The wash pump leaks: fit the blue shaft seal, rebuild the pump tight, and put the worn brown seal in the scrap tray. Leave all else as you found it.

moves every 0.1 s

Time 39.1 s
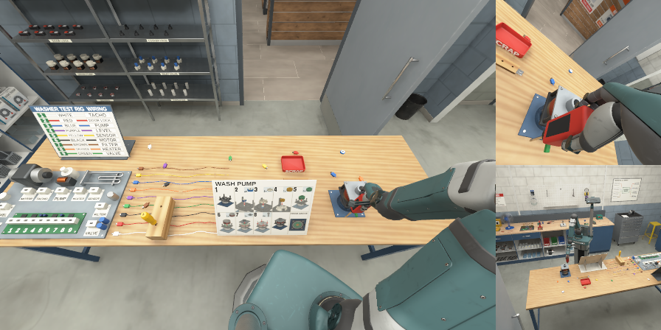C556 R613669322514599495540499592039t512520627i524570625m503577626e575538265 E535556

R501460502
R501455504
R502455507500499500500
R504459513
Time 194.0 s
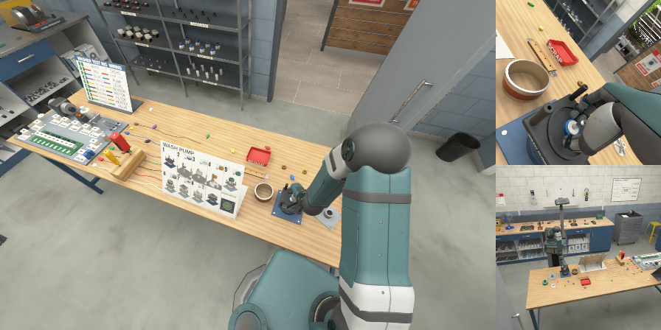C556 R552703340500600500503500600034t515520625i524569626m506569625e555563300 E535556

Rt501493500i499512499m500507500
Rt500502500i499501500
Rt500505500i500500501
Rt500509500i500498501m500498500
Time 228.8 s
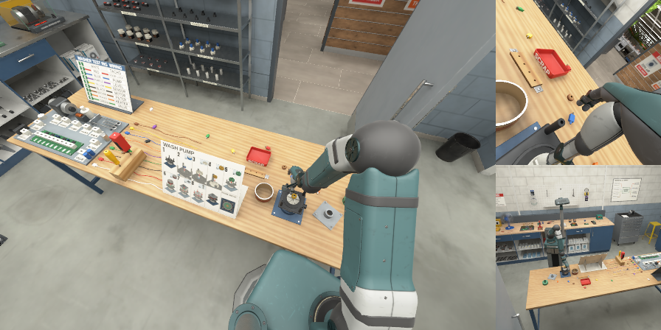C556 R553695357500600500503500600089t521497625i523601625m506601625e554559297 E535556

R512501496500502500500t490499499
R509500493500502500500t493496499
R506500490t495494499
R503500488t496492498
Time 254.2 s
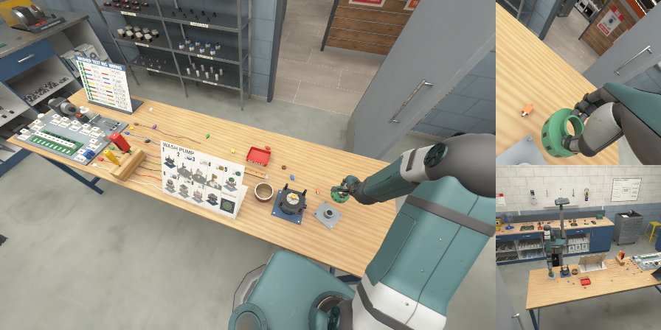C556 R605689343501600500545500589032t515522624i524568625m506569625e580555287 E535556

R446475498500489501500
R446476498500488500500
R444478497500487500500
R442481497499487501500
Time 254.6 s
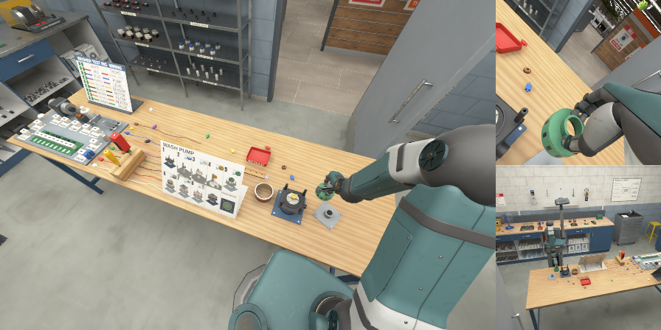C556 R583679341501600500529499596032t515522624i524568625m506569625e568545281 E535556

R441486497499487501500
R441489497500486501500
R447495497500487501500
R456502498500489501500
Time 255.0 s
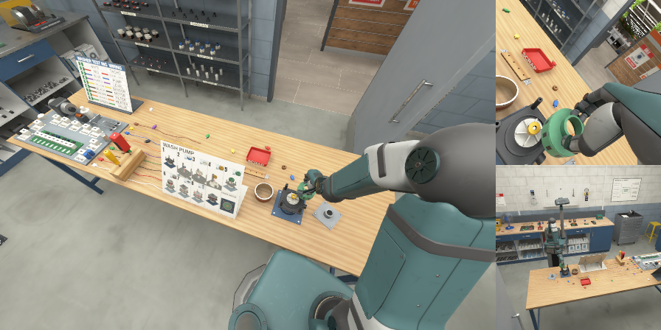C556 R561675340501600500510500599032t515522624i524568625m506569625e557541277 E535556

R470517499499493501500
R483530500500496501500
R491533501
R496529500500499500500
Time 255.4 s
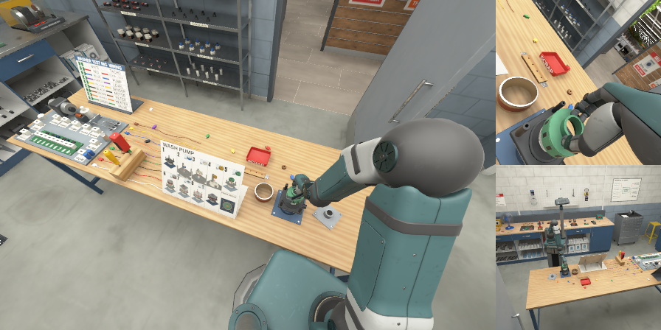C556 R552685339500600500503500600032t515522624i524568625m506569625e554547285 E535556

R498518499
hold
hold
hold
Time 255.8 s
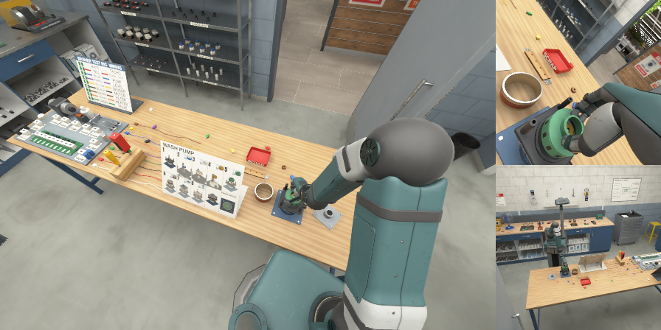C556 R552689339500600500502500600032t515522624i524568625m506569625e554551290 E535556

R501501500
R501503500
R500505500500501501500
R500506500
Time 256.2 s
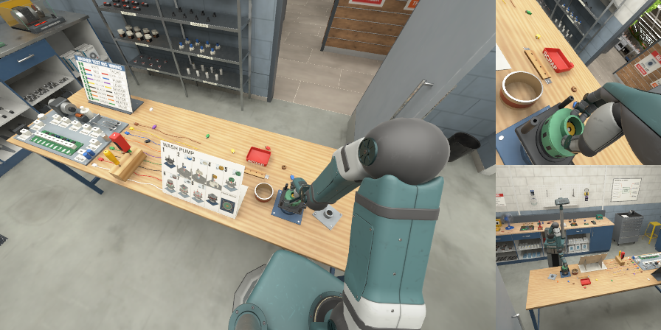C556 R552691339500600500503500600032t515522624i524568625m506569625e554552291 E535556

R500505501
R501505501
R501506500
R500506500
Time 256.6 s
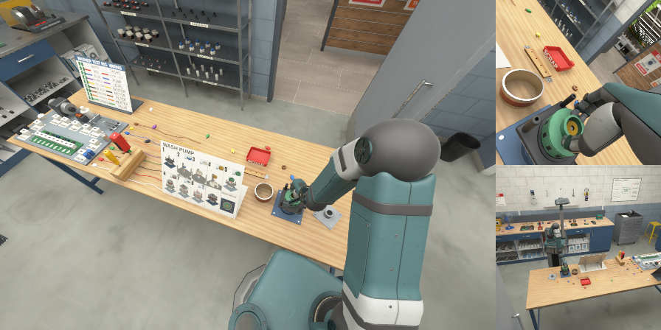C556 R552693339500600500504500600032t515522624i524568625m506569625e554554293 E535556

R500505500
R500506500
R500505499
R500500500
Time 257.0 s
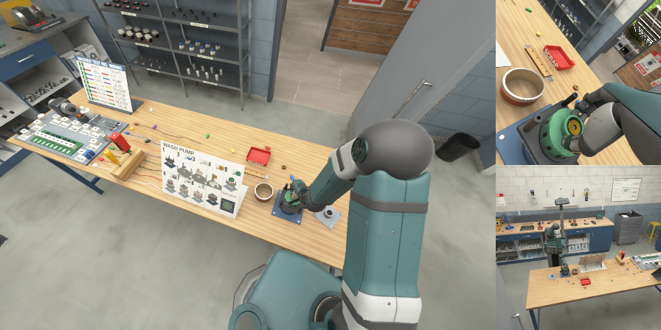C556 R552695340500600500504500600032t515522624i524568625m506569624e554556295 E535556

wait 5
Rt500517496i498491498m501493498
Rt500508498i499496499m500496499
Rt500499500i500501500m499500500
Rt500498500i500502500m499502500
Rt500496500i500504500m500504500
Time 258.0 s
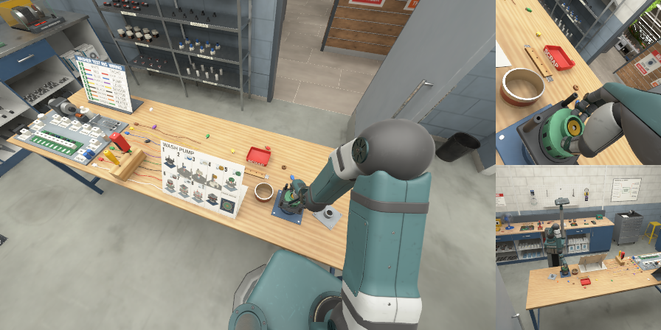C556 R552695340500600500503500600036t515519624i524570625m505571625e554555294 E535556

Rt500489500i500514500m501512500
Rt500477500i500525500m501524500
Rt500471499i500535498m501532500
Ri500528496
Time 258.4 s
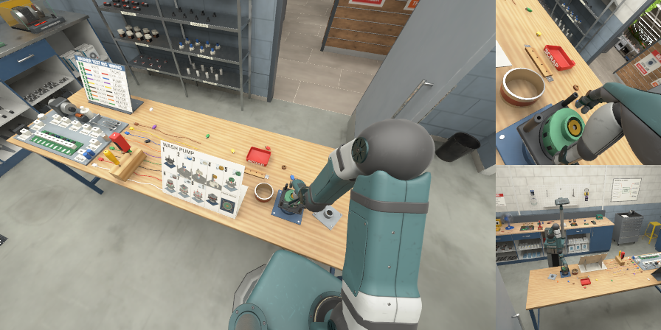C556 R552695340500600500503500600091t515494624i524602625m506599626e554555294 E535556

Ri500510498
Ri500501500m500504500
Ri500498501
hold
hold
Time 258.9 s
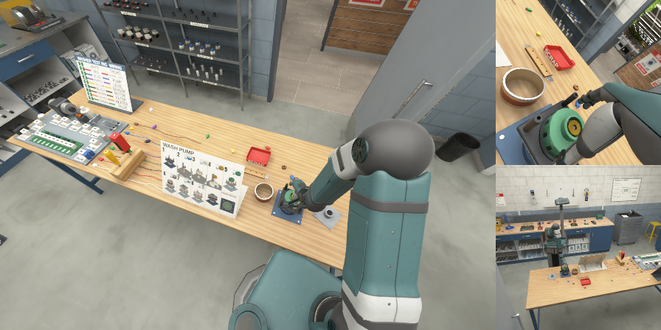C556 R552695340500600500503500600096t515487623i524606624m507607625e554555294 E535556

hold
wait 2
R501495499
R501488499
R499480500
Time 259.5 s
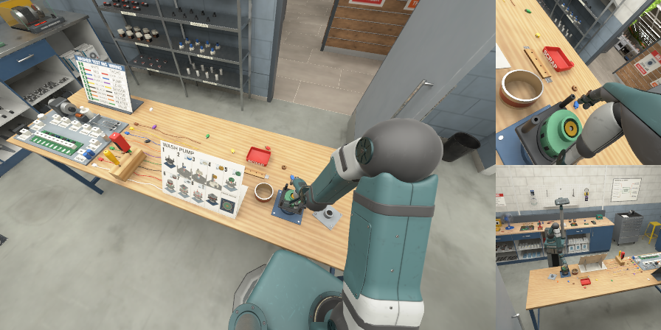C556 R552691339500600500504500600096t515487623i524606624m507606625e554553292 E535556

R496473502
R489475505499498500500
R481484509499495500500
R470495515500492500500
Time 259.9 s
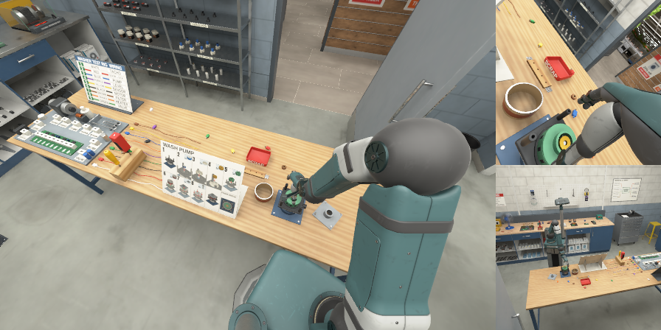C556 R546683342500600499499501600096t515487623i524606624m507606625e552547285 E535556

R461504520501490500500
R457510521500490500500
R458514520500490500500
R464520516501492500500
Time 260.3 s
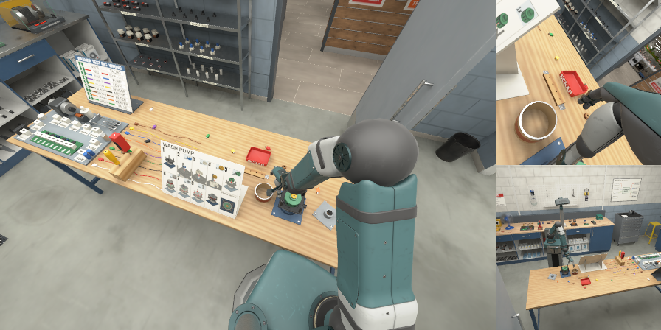C556 R530687351501600499484501599096t515487623i524606624m507606625e544552290 E535556

R474526511501495501500
R481533508501497501500
R483539507500497500500
R486537506500497500500
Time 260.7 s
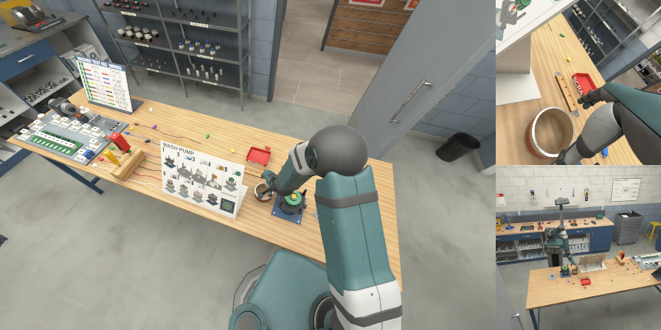C556 R522702354500600499479501598096t515487623i524606624m507606625e538564299 E535556

R490529504
R494516502
R497506501
R499501500501500500500
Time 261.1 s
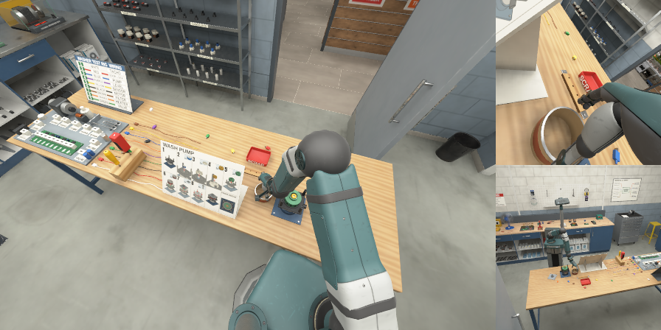C556 R519708356500600500478500597096t515487623i524606624m507606625e535571304 E535556

hold
hold
R501502499
R501505499
